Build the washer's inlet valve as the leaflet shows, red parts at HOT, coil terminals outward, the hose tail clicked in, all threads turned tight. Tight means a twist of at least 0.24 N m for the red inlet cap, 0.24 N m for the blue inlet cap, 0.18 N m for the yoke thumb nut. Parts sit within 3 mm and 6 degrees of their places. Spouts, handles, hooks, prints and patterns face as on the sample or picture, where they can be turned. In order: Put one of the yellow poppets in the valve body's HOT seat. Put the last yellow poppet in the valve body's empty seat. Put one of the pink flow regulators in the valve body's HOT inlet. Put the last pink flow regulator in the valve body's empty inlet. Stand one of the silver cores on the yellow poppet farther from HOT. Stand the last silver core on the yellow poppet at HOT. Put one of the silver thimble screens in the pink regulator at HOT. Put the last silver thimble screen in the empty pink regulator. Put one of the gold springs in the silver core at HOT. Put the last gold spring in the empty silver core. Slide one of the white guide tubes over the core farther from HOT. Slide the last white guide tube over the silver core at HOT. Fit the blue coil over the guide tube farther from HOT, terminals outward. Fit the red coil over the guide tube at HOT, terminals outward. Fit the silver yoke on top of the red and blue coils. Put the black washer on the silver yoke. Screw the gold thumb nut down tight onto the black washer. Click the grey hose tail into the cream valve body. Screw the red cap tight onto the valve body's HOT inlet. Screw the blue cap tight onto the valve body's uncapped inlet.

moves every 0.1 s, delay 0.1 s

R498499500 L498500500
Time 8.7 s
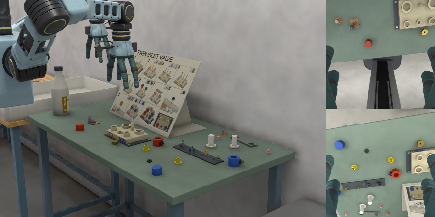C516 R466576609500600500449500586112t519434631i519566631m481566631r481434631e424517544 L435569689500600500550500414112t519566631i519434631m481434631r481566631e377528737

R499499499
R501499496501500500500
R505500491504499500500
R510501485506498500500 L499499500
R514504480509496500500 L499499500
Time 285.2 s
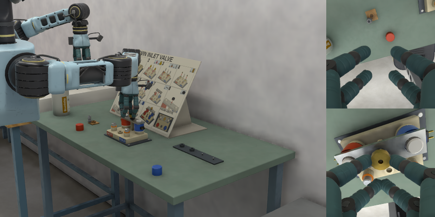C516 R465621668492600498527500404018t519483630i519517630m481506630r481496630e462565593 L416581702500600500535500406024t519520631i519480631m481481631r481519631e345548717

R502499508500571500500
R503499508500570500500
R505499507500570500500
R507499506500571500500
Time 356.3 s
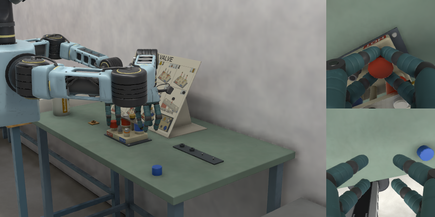C516 R486613605500600500541500409029t518477631i519523631m481522631r481478631e477563529 L450630669500600501492499600000t519507630i519492630m481490630r481513630e386561709

L499501500501574500500i501510495m501515493r501484492
L499501501501574500500i501510495m501515493r501484493
L499501501500574501500
L499501501500574501500i501510496m501515494r501484493
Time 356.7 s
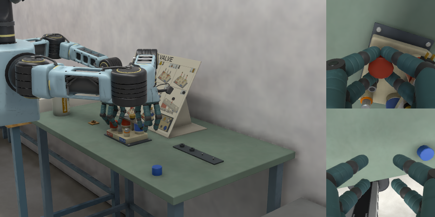C516 R486613605500600500541500409029t518477631i519523631m481522631r481478631e477563529 L450630670501600501566499575000t519507630i519492630m481490630r481513630e386561709

L499501501500575500500i501510496m501515494r501484493e501499500
L499501500500575500500i501510496m501515494r501484493
L500501500500575500500i501510495m501515493r501484493
L500501500500574500500i501510496m501515493r501484493
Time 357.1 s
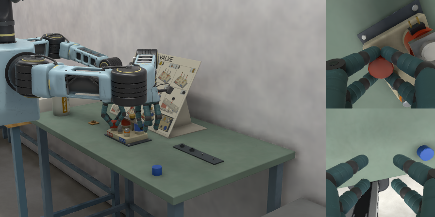C516 R486613605500600500541500409029t518477631i519523631m481522631r481478631e477562529 L450630670501600500600499504000t519507630i519492630m481490631r481513630e386560709

L500501500500574500500i501510496m501515493r501483493
L500501500500575499500i501510495m501515493r501483492
L500501499500575499500i501510495m501515493r501483492
Re501500501 L499501499500575499500i501510495m501515493r501483492e502498499
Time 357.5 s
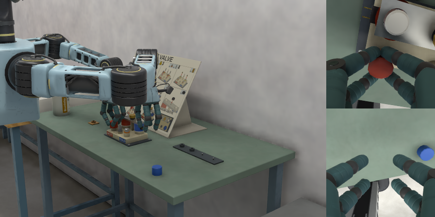C516 R486613605500600500541500409029t518477631i519523631m481522631r481478631e477562529 L450630670501600499572499431000t519507630i519492630m481490631r481513630e386561709

L499501499500575500500i501510496m501515493r501483493
L499501499500575500500i501510496m501515493r501483493
L499501499500574500500i501510496m501515493r501484493
L499501499500574500500i501510495m501515493r501483492
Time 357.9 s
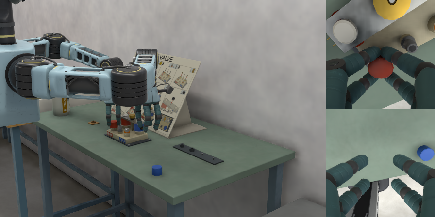C516 R486613605500600500541500409029t518477631i519523631m481522631r481478631e477562529 L450630669500600499499499400000t519507630i519492630m481490630r481513630e386560709

L499501499500574500500i501510495m501515493r501483492
L499501499500575500500i501510495m501515493r501483492
L498501499500575500500i501510496m501515493r501484493e503499498
L498501499500575500500i501510496m501515493r501484493
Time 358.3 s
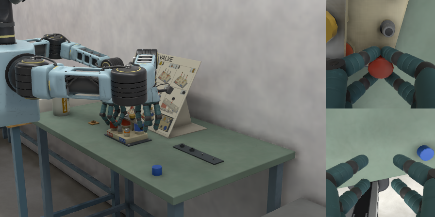C516 R486613605500600500541500409029t518477631i519523631m481522631r481478631e477562529 L450630669499600499427499431000t519507630i519492630m481490630r481513630e387561709

L498501499499575500500i501510496m501515493r501483493
L498501499499573500500i501510495m501515493r501483492
L498501499500563500500i501510496m501515493r501483493
L498501499500551500500i501510496m501515493r501484493
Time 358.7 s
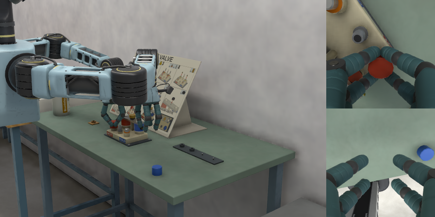C516 R486613605500600500541500409029t518477631i519523631m481522631r481478631e477562529 L450630669499600500400499505000t519507630i519492630m481490631r481513630e387560709

L498501499500533500500i501510496m501515493r501484493
Li501510496m501515493r501483493
Li501510495m501515493r501483492
Li501510495m501515493r501483492
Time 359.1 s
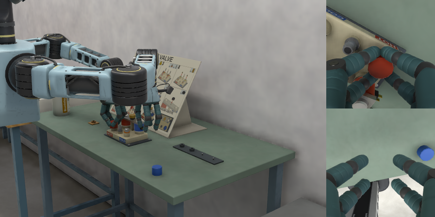C516 R486613605500600500541500409029t518477631i519523631m481522631r481478631e477562529 L450630669499600500408499539000t519507630i519492630m481490631r481513630e387560709

Li501510495m501515493r501483492
Li501510496m501515493r501483493
Lt499496499i501507497m501512495r501487495
L499500500t500499499i500502499m500504498r500496498
L499499500t500501500i500499500m500499500r500501500
L499498500t500503500i500497500m500497500r500503500
L499496500500498500500t500505500i500496500m500496500r500504500
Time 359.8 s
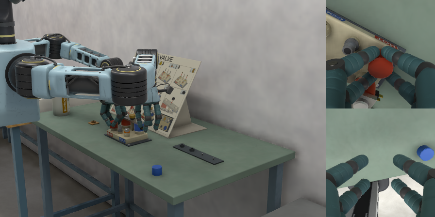C516 R486613605500600500541500409029t518477631i519523631m481522631r481478631e477562529 L450630669499600500409499540001t519508630i519491630m481489631r481514630e387560709

L499491500500490499500
L499487501500478499500i500497500m500497500
L500487500500460499500r500498500e498493501
L499492500500446499500i500499499e500495500
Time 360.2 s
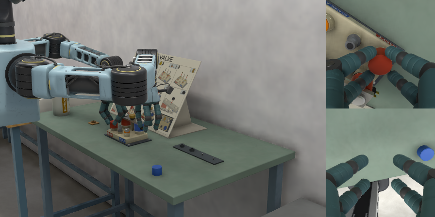C516 R486613605500600500541500409029t518477631i519523631m481522631r481478631e477562529 L450629669499600500405499532010t519513630i519487631m481484631r481517630e386560709

Re500504502 L499497500500436499500t500501500i500498500e501496499
L499499500500432500500t500503501i500497500r500500501
L499499500500430500500i500497501m500499500
L499499500500430500500
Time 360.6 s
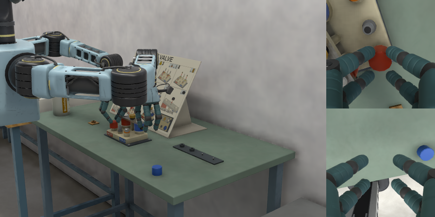C516 R486613605500600500541500409029t518477631i519523631m481522631r481478631e477562529 L450627669500600500408500461014t519515630i519485630m481484631r481516631e386558709

L499500500500430499500r500501500
L499500500500430499500t500501500
L499500500500429499500e500498500
L499500500500429500500
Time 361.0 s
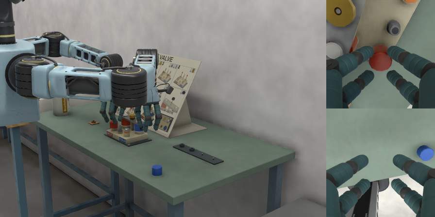C516 R486613605500600500541500409029t518477631i519523631m481522631r481478631e477563529 L450627669500600500461500408017t519516631i519484631m481483631r481516631e386559709

L499499500500429500500
L499499500500430500500
L499499500500430500500
L499500500500430500500
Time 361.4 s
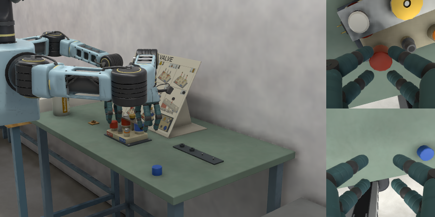C516 R486613605500600500541500409029t518477631i519523631m481522631r481478631e477562529 L450627669500600500537500407017t519517631i519484631m481483631r481517631e386558709

L499500499500430500500e501497499
L499500499500429500500
L499499499500429500500
L499499500500429500500
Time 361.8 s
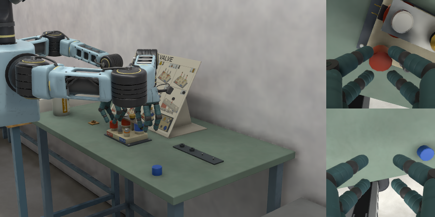C516 R486613605500600500541500409029t518477631i519523631m481522631r481478631e477563529 L450627669500600500591500459017t519517631i519484631m481483631r481517631e386558709

L499499500500430500500
L499500500500430500500
L499500500500430500500
L499500500500429500500
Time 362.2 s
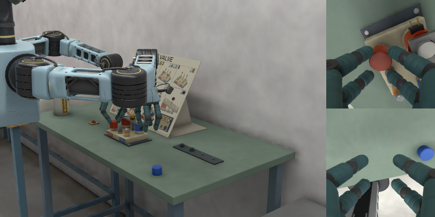C516 R486613605500600500541500409029t518477631i519523631m481522631r481478631e477563529 L450627669500600500597500525017t519517631i519484631m481483631r481517631e386558709

L499499500500429500500e502499499
L499499500500429500500
L499499500500430500500
L499500500500430500500
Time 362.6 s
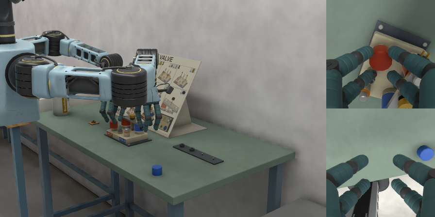C516 R486613605500600500541500409029t518477631i519523631m481522631r481478631e477563529 L450627669500600500543500590017t519517631i519484631m481483631r481517631e386557709

L499500500500430500500e503497498
L499500500500431500500
L499503500500440500500
L499506499500452500500
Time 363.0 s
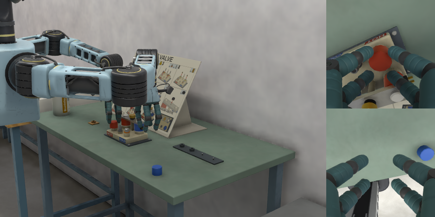C516 R486613605500600500541500409029t518477631i519523631m481522631r481478631e477563529 L450627670500600500469500595017t519517631i519484631m481483631r481517631e386557709

L499506499500470500500
L499504500500484500500
L499501500
hold
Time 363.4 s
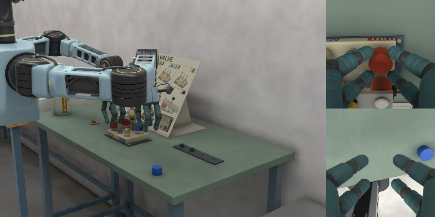C516 R486613605500600500541500409029t518477631i519523631m481522631r481478631e477563529 L450628669500600500440500580017t519517631i519484631m481483631r481517631e387557709

hold
hold
L499500500t500496500i500505500m500504500r500495500
L499501500
Lm500504500
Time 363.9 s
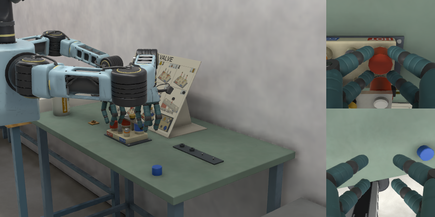C516 R486613605500600500541500409029t518477631i519523631m481522631r481478631e477563529 L450629669500600500439500579014t519515631i519485631m481485631r481515631e386557709

L499500500500502500500t500496500i500499500m500504500r500501500
L499500500500511500500t500498500i500504499m500503499r500496499
L499500500500523500500t500495497i500511495m500510496r500489495
L499500500500540500500t499491496i500519492m500516493r500482492
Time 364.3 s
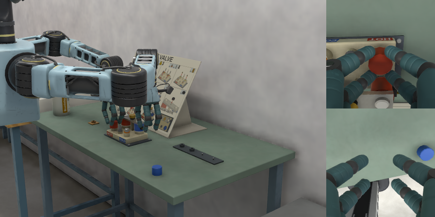C516 R486613605500600500541500409029t518477631i519523631m481522631r481478631e477563529 L450629669500600500443500582010t519512631i519486631m481487631r481514631e386558709

L499500500500554500500t499491496i500518492m500516493r500482492
L499500500500563500500r500484493
L499500500500568500500r500485493
L499499500500570500500e500499500
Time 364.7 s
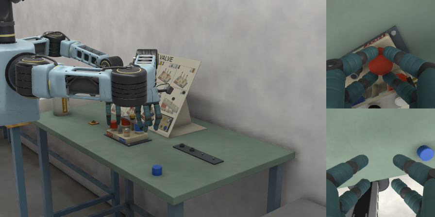C516 R486613605500600500541500409029t518477631i519523631m481522631r481478631e477563529 L450629669500600500497500600005t519510630i519489630m481489630r481510630e386558709

L499499500500570500500
L499499500500570500500
L499500500500570500500
L499500500500571500500
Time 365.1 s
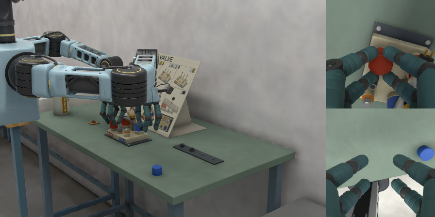C516 R486613605500600500541500409029t518477631i519523631m481522631r481478631e477562529 L450629669500600500567500574005t519510630i519489630m481489630r481510630e386558709

L499499500500571500500
L499499500500571500500e501498499
L499499500500570500500
L499499500500570500500
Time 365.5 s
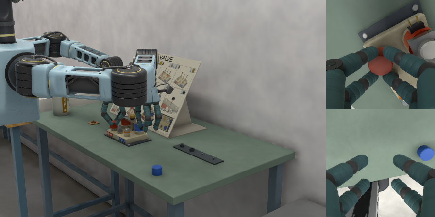C516 R486613605500600500541500409029t518477631i519523631m481522631r481478631e477563529 L450629669500600500600500506005t519510630i519489630m481489630r481510630e386559709

L499499500500571500500
L499499500500571500500
L499500500500571500500
L499500500500570500500e500498500
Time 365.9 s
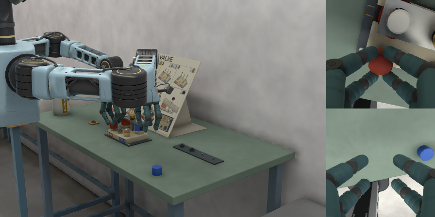C516 R486613605500600500541500409029t518477631i519523631m481522631r481478631e477563529 L450629669500600500576501435005t519510630i519489630m481489630r481510630e386559709

L499499500500570500500
L499499500500570500500
L499499500499571500500
L499499500499571500500
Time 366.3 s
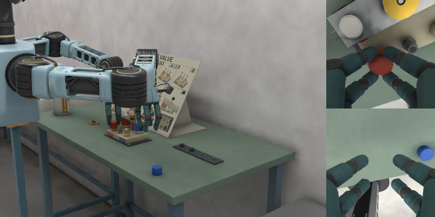C516 R486613605500600500541500409029t518477631i519523631m481522631r481478631e477563529 L450629669500600501509501400005t519510630i519489630m481489630r481511630e387558709

L499500500499571500500
L499500500500570500500
L499500500500570500500
L499499500500570500500e500498500
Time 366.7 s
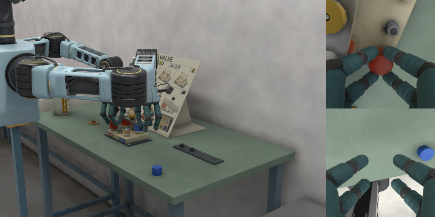C516 R486613605500600500541500409029t518477631i519523631m481522631r481478631e477563529 L450629669500600500437500422005t519510630i519489630m481490630r481510630e386559709

L499499500500571500500
L499499500500571500500
L499500500500569500500
L499499500500560500500
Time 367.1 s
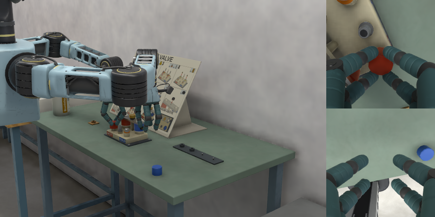C516 R486613605500600500541500409029t518477631i519523631m481522631r481478631e477563529 L450629669500600500401500488005t519510630i519489630m481490630r481510630e386559709

L499499500500548500500
L499499500500531500500
hold
hold
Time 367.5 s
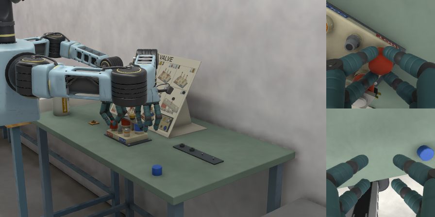C516 R486613605500600500541500409029t518477631i519523631m481522631r481478631e477563529 L450629669500600500407500538005t519510630i519489630m481490630r481510630e386559709

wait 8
L498498500t500496498i500508497m500507497r500493497
L498497500t500499500i500499500m500501500r500501500
L498496500t500502500i500498500m500498500r500502500
L499495500500498500500t500503500i500497500m500497500r500503500
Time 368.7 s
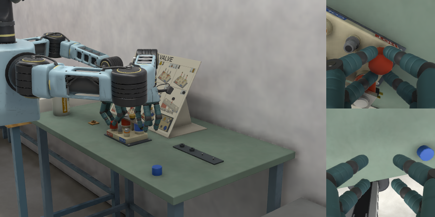C516 R486613605500600500541500409029t518477631i519523631m481522631r481478631e477563529 L450629669500600500409500540006t519511630i519489630m481489630r481511630e386559709

L499493500500489500500
L499492500500477500500
L499494500500460500500i500500499e501494499
L499497500500446500500t500501501i500499500m500499500r500501500
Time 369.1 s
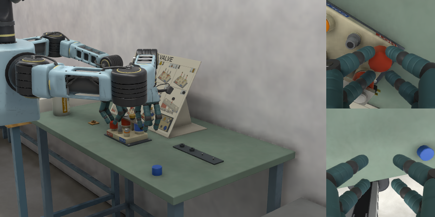C516 R486613605500600500541500409029t518477631i519523631m481522631r481478631e477563529 L450627670500600500405500531012t519513630i519485631m481486631r481514630e386559709

L499499500500437500500t499502501i500498500m500498500r500502500
L499500500500432500500t499503501r500502501
L499500500500430500500
L499500500500430500500
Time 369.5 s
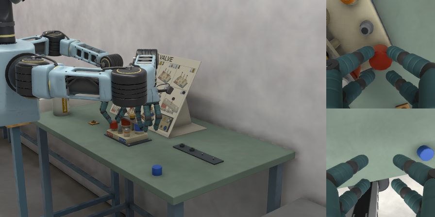C516 R486613605500600500541500409029t518477631i519523631m481522631r481478631e477563529 L450627670500600500405500470015t519515631i519484631m481484631r481516630e386558709

L499499500500430500500r500501500
L499499500500429500500
L499499500501429500500e500497500
L499500499501429500500
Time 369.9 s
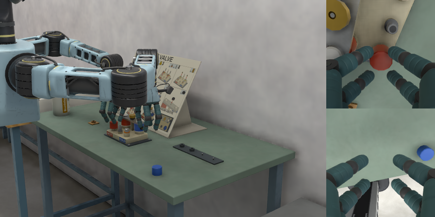C516 R486613605500600500541500409029t518477631i519523631m481522631r481478631e477563529 L450627670500600500444499417017t518517631i519484631m481484631r481517631e386558709

L499500499501430500500
L499500499500430499500
L499499500500430499500
L499499500500429499500e501497499
